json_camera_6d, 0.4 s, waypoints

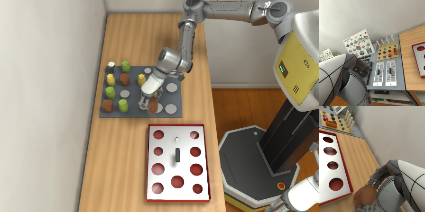R -33 -15 1333, 0 55 84, -76 54 -35, 47, tips 13 18 134, 26 81 135, 7 81 135, -11 47 60. L 379 296 889, 0 55 83, 85 -43 28, 104, tips 9 10 133, 25 -112 135, 6 -113 135, -11 -113 131. Base. Camera 1268, 0 -55 -83
{"right": {"position": [-0.033, -0.015, 1.333], "rotation": [0.646, 0.638, -0.419, -0.763, 0.540, -0.355], "gripper": 0.047, "thumb": [0.013, 0.018, 0.134], "index": [0.026, 0.081, 0.135], "middle": [0.007, 0.081, 0.135], "ring": [-0.011, 0.047, 0.060]}, "left": {"position": [0.379, 0.296, 0.889], "rotation": [-0.519, -0.712, 0.472, 0.855, -0.435, 0.283], "gripper": 0.104, "thumb": [0.009, 0.010, 0.133], "index": [0.025, -0.112, 0.135], "middle": [0.006, -0.113, 0.135], "ring": [-0.011, -0.113, 0.131]}, "base": [0.000, 0.000, 0.000]}

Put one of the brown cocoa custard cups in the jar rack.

{"right": {"position": [0.015, 0.100, 1.249], "rotation": [0.782, 0.517, -0.348, -0.623, 0.656, -0.426], "gripper": 0.032, "thumb": [0.015, 0.041, 0.130], "index": [0.024, 0.069, 0.133], "middle": [0.007, 0.070, 0.132], "ring": [-0.011, 0.047, 0.060]}, "left": {"position": [0.379, 0.297, 0.889], "rotation": [-0.519, -0.713, 0.472, 0.855, -0.435, 0.283], "gripper": 0.104, "thumb": [0.009, 0.010, 0.133], "index": [0.025, -0.112, 0.135], "middle": [0.006, -0.113, 0.135], "ring": [-0.011, -0.113, 0.131]}, "base": [0.000, 0.000, 0.000]}
